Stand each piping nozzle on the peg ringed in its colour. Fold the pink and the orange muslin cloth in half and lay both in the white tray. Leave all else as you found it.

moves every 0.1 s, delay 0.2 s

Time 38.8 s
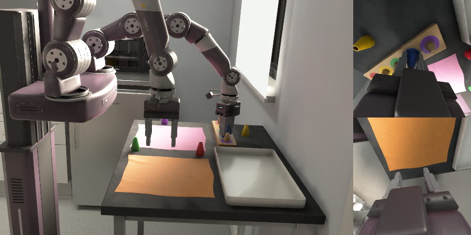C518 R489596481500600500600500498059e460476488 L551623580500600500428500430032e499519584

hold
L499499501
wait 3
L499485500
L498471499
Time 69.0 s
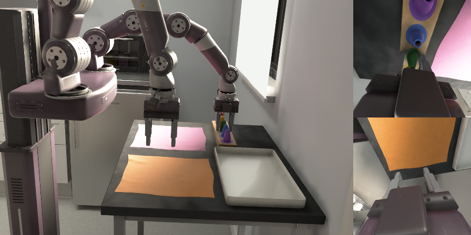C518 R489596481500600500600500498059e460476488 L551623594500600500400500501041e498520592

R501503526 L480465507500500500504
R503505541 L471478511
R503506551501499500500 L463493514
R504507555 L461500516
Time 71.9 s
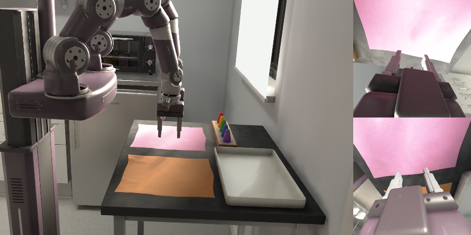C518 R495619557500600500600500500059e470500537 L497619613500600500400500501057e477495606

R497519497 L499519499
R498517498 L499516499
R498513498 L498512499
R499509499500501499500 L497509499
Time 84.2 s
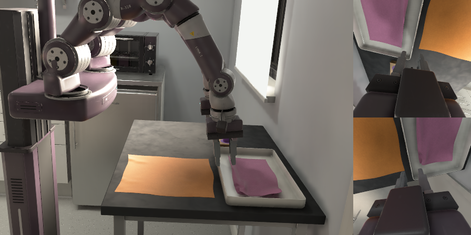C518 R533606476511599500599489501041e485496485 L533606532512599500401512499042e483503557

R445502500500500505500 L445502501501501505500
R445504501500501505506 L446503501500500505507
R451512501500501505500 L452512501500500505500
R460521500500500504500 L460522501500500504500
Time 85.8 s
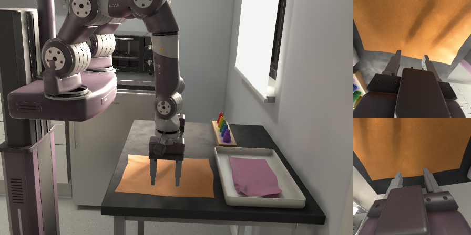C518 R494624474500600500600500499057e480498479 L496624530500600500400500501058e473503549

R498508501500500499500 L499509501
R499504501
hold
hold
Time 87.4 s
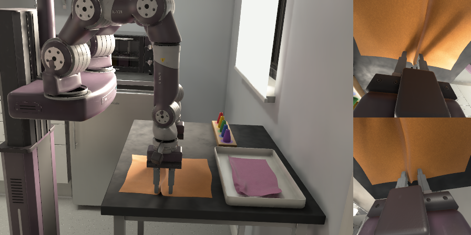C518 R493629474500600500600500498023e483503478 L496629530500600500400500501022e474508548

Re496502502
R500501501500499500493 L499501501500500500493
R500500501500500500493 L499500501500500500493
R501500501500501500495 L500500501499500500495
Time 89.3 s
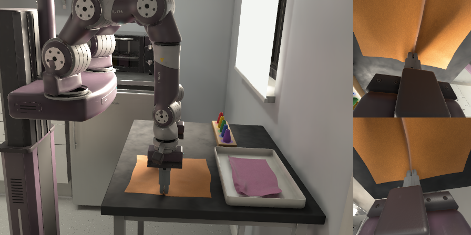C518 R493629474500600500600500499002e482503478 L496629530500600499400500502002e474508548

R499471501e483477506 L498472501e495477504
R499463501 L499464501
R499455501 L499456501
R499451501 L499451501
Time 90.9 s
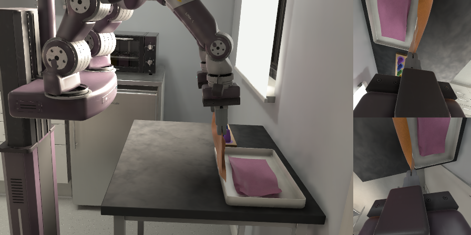C518 R533584475511599500599489500002e473481486 L536584531517599500401517501002e474488560

R549506502500500491500 L549507501500500488500
R548507502500500491500 L548509501499499488500
R548509501500500491500 L547509501499499488500
R547509502500500491500 L546509501499500487500
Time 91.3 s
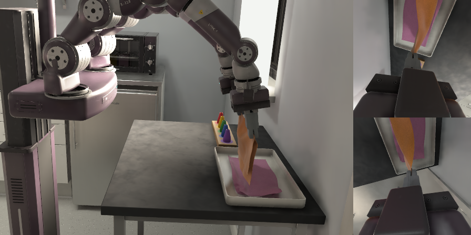C518 R555586476521598500598479500002e483492486 L558586532531595500405531500002e483498559

R544508502500499491500 L545509501499500487500
R540508502500499492500 L541508501500499489500
R532506502500500493500 L532506501500499491500
R522504502500500494500 L522504501499500493500
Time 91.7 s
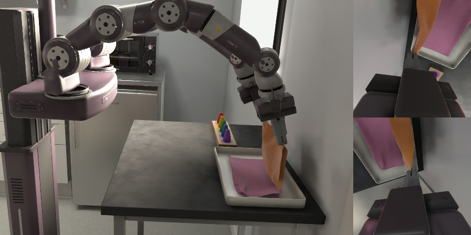C518 R576590476532595501595468501002e493506486 L578590532546589500411546499002e491512559

R511501501 L510501501499500495500
hold
L498499501500500499500
hold
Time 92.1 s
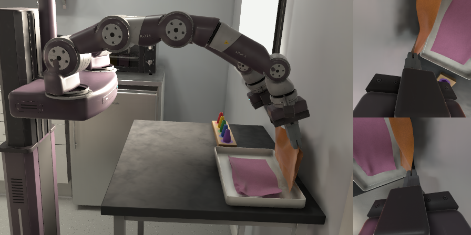C518 R585592477537593501593463501002e497516486 L586592533553585500415553499002e494522559

hold
hold
hold
R496511501499500501500 L497512501500500501500
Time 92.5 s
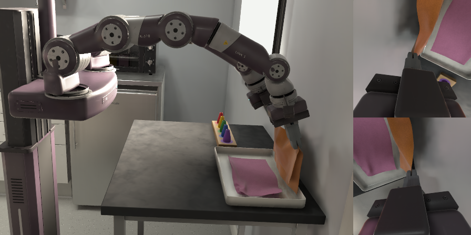C518 R584592477537593501593463501002e497516486 L586592533553585500415553499002e494522559

R493524501499500502500 L493525501500500502500
R488530501 L488529501500500504500
R482528501500500501500 L482527502500500506500
R474523501 L474524502500500507500
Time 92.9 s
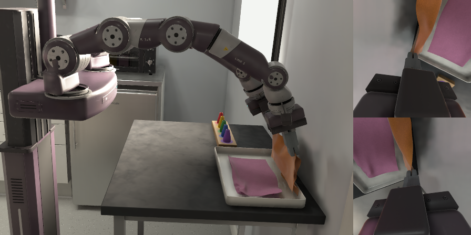C518 R583599477535594500594465501002e498519487 L585599532551586501414551499002e495525558

R469518501 L469519502500500507500
R468516501500501499500 L468516502500500506500
R470517501 L470516502500500505500
R472518501499500498500 L471518502
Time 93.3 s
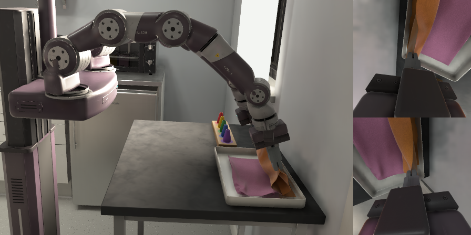C518 R572610477535593500593465501002e496516486 L574610532542591500409542499002e494525558

R474518501500499497500 L473518502
R474517501500500496500 L474517502500500498500
R474516500500500496500 L475517502500500497500
R478513500500500496500 L478514501500500497500
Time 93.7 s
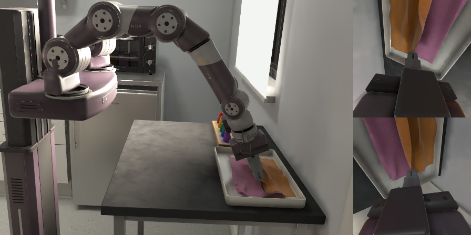C518 R560618477539592501592461501002e492512485 L562618533540592500408540499002e491521556

R483511501500500497500 L483511501500500497500
R490507501 L490506501
hold
hold
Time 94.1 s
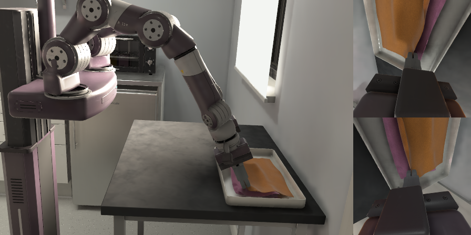C518 R551624476544590500590456501002e485517485 L553624532544590500410544499002e486521555

hold
hold
hold
R498498501 L499498501
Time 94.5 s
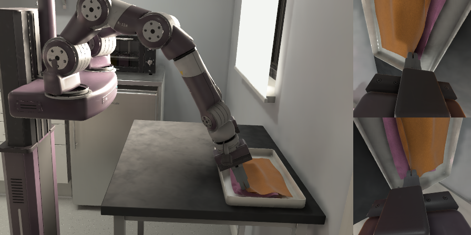C518 R552624476544590500590456501002e484517485 L553624532544590500410544499002e486521555

R498498501 L499498502
R498499501
L499499501
hold
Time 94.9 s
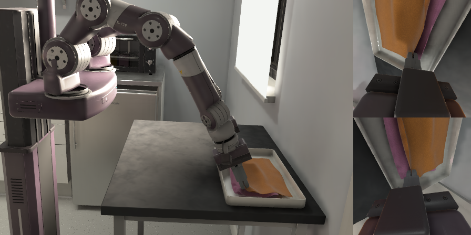C518 R551624476544590500590456501002e484517485 L553624532544590500410544499002e486521555

hold
hold
R499499501500500503518 L499499502501500503518
R498499501500500508500 L498499502501500507500
R497501502500500511500 L496501501500500511500
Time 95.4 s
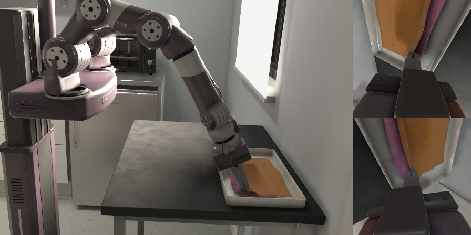C518 R551624476544590500590456501002e484517485 L553624532544590500410544499002e486521555

R494502502500500514500 L494502500500500514500
R489500501500500513500 L489501500499500514500
R485499499499500510500 L484500500499500512500
R486496500499500508500 L484496501500500508500
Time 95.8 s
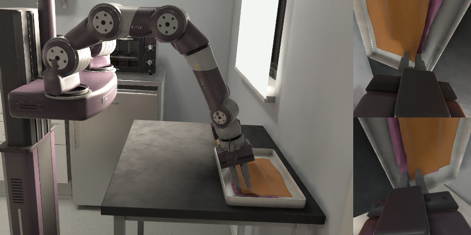C518 R550625477528596501596472501020e494513484 L552625533529596501404529499020e490521555

R490492501500500506500 L488493501500500506500
R495484501 L493485501
R498475501500500502508 L498476501500500501508
R494468500 L494468502500500501500
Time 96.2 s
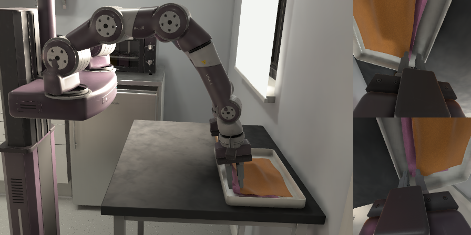C518 R544624477516599500599484501020e494511485 L546624532516599500401516499020e491520555

R487462500500500501520 L487461503500500502525
R476464498500500503500 L476464505500501503500
R464471496500500504519 L465471507500501504520
R458477496500500505500 L458477508501500505500
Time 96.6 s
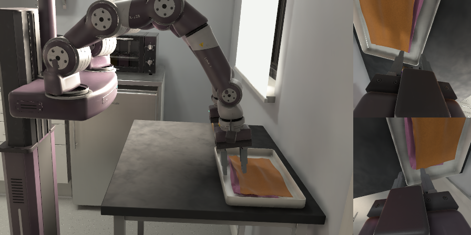C518 R542611476514599500599486501048e489500485 L544611533514599500401514499047e487509557

R457478496500500506518 L456479508501500506518
R458479495500500506500 L457480508500500506500
R460480496500500505509 L460480508500500505509
R466483497500501505500 L465483507501500505500
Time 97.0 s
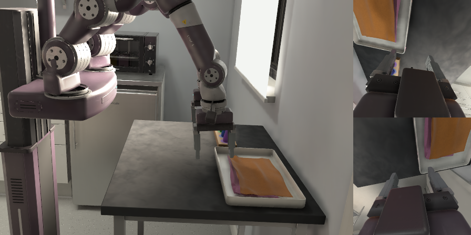C518 R525599474507600500600493501085e479487484 L527599535508600500400508500085e478494559

R474487498500500504500 L473487505501500504500
R484492498 L484492504500500503500
R493497500
R498499501500500501500
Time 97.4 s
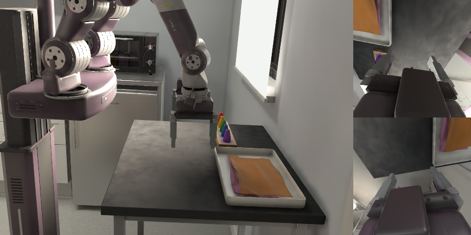C518 R510592472502600500600498501094e470479484 L512592537502600500400502500094e470484562

L499500501
hold
hold
hold
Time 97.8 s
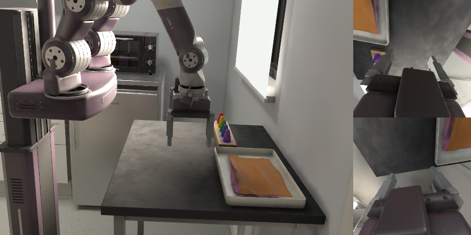C518 R509592471500600500600500501094e469478483 L511592537500600500400500500094e469484562

hold
hold
hold
hold
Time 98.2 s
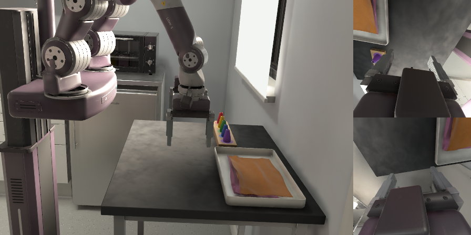C518 R508592471500600500600500501094e469478484 L510592537500600500400500500094e469484562

hold
hold
hold
hold
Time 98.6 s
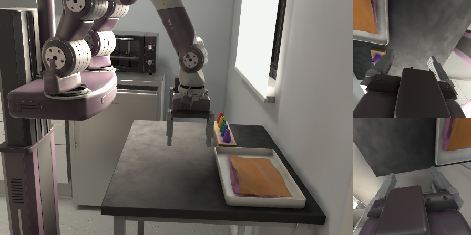C518 R509592471500600500600500501094e469478484 L511592537500600500400500500094e469484562

hold
hold
hold
hold
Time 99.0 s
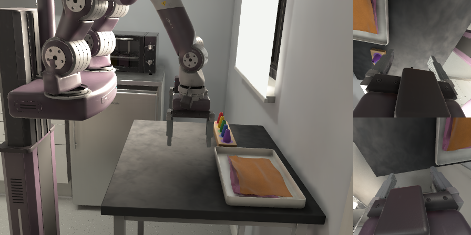C518 R509592471500600500600500501094e469478484 L511592537500600500400500500094e469484562

done
